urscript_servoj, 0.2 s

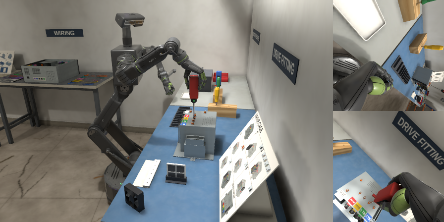R joints 85 81 -50 68 88 -87 -17, 447 -599 338, 0 2 -100, 100 6 0, 35, tips 16 19 124, 19 70 125, 3 69 125, -13 65 122, -28 65 109. L joints 75 74 -123 131 -140 -2 -26, 307 95 111, -1 -100 4, -53 4 85, 0, tips 15 -44 124, 21 -54 126, 4 -51 125, -13 -51 121, -28 -53 109. Torso joints 421. Base. Camera 372 -1775 676, -5 93 -37, 100 4 -3
servoj([1.4771, 1.4098, -0.8740, 1.1924, 1.5342, -1.5138, -0.2896]) # right
rq_move(161) # right
set_thumb([0.016, 0.019, 0.124]) # right
set_index([0.019, 0.070, 0.125]) # right
set_middle([0.003, 0.069, 0.125]) # right
set_ring([-0.013, 0.065, 0.122]) # right
set_little([-0.028, 0.065, 0.109]) # right
servoj([1.3154, 1.2922, -2.1460, 2.2869, -2.4446, -0.0373, -0.4451]) # left
rq_move(255) # left
set_thumb([0.015, -0.044, 0.124]) # left
set_index([0.021, -0.054, 0.126]) # left
set_middle([0.004, -0.051, 0.125]) # left
set_ring([-0.013, -0.051, 0.121]) # left
set_little([-0.028, -0.053, 0.109]) # left
set_torso([0.421])
set_base([0.000, 0.000, 0.0000])

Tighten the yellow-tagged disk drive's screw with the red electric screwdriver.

servoj([1.4914, 1.4105, -0.8708, 1.2261, 1.4784, -1.5195, -0.1813]) # right
rq_move(201) # right
set_thumb([0.015, 0.061, 0.108]) # right
set_index([0.020, 0.046, 0.117]) # right
set_middle([0.004, 0.054, 0.118]) # right
set_ring([-0.012, 0.060, 0.121]) # right
servoj([1.3161, 1.2926, -2.1471, 2.2866, -2.4449, -0.0382, -0.4452]) # left
set_thumb([0.015, -0.048, 0.123]) # left
set_index([0.021, -0.051, 0.125]) # left
set_middle([0.004, -0.050, 0.125]) # left
